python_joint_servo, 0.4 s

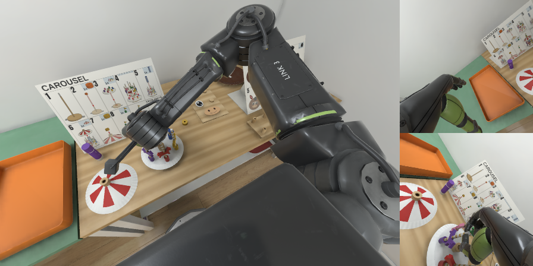R joints 104 17 -112 124 47 -73 91, 410 12 155, 13 -12 -98, 90 43 7, 0, tips 18 35 107, 19 53 108, 7 45 62, -10 43 56, -22 42 51. L joints -36 84 84 108 92 -102 12, 331 483 397, -1 0 -100, -100 0 1, 96, tips 15 12 123, 21 -106 124, 4 -106 125, -13 -107 122, -28 -104 102. Torso joints 427. Base. Head -29 54. Camera 86 -32 586, 51 -28 -81, -48 -88 0
right.servo_j([1.811, 0.301, -1.952, 2.163, 0.826, -1.279, 1.581])
right.gripper.move(0.000)
right.move_thumb(0.018, 0.035, 0.107)
right.move_index(0.019, 0.053, 0.108)
right.move_middle(0.007, 0.045, 0.062)
right.move_ring(-0.010, 0.043, 0.056)
right.move_little(-0.022, 0.042, 0.051)
left.servo_j([-0.621, 1.472, 1.472, 1.879, 1.604, -1.781, 0.216])
left.gripper.move(0.096)
left.move_thumb(0.015, 0.012, 0.123)
left.move_index(0.021, -0.106, 0.124)
left.move_middle(0.004, -0.106, 0.125)
left.move_ring(-0.013, -0.107, 0.122)
left.move_little(-0.028, -0.104, 0.102)
torso.move(0.427)
base.move(0.000, 0.000, 0.000)
head.move(-0.498, 0.949)

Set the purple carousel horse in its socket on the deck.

right.gripper.move(0.006)
right.move_thumb(0.018, 0.030, 0.107)
right.move_index(0.019, 0.058, 0.108)
right.move_ring(-0.010, 0.042, 0.056)
right.move_little(-0.022, 0.042, 0.050)
head.move(-0.497, 0.949)
